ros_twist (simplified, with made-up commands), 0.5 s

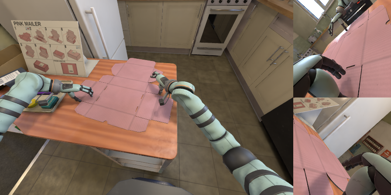R 626 41 837, 42 30 -85, 69 50 52, 81, tips 14 -13 102, 18 89 104, 3 90 105. L 507 398 820, 12 -20 -97, -50 84 -23, 54, tips 13 -3 105, 18 -69 106, 4 -70 105. Base. Head 9 38. Camera 202 16 1262, 61 12 -79, 14 -99 -3

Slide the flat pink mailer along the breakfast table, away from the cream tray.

right_twist: {linear: {x: 0.042, y: -0.118, z: 0.000}, angular: {x: -0.01, y: -0.01, z: 0.08}}
right_gripper: {position: 0.081}
right_thumb: {thumb_x: -0.001, thumb_y: 0.007, thumb_z: 0.003}
right_index: {index_x: 0.000, index_y: 0.000, index_z: 0.000}
right_middle: {middle_x: 0.000, middle_y: 0.000, middle_z: 0.000}
left_twist: {linear: {x: 0.014, y: -0.127, z: 0.000}, angular: {x: 0.00, y: 0.00, z: 0.07}}
left_gripper: {position: 0.046}
left_thumb: {thumb_x: -0.001, thumb_y: -0.005, thumb_z: 0.000}
left_index: {index_x: 0.000, index_y: 0.000, index_z: 0.000}
left_middle: {middle_x: 0.000, middle_y: 0.000, middle_z: 0.000}
cmd_vel: {linear: {x: 0.000, y: 0.000}, angular: {z: 0.000}}
head: {pan: 0.00, tilt: 0.00}
